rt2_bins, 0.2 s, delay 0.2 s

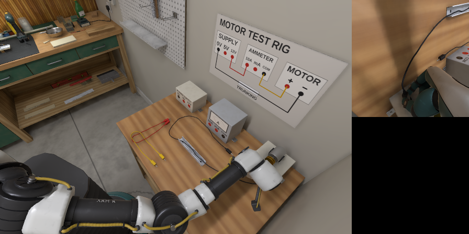R 486 -725 48, 42 -65 -63, 31 76 -58, 0, tips 19 37 123, 17 58 126, 7 45 63, -10 43 56, -22 41 51. Base. Camera 88 -530 767, 57 30 -76, 43 -90 -3

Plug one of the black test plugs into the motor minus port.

0 123 130 127 128 129 127 255 129 117 135 125 140 136 128 128 128 128 128 128 128 128 128 128 128 128
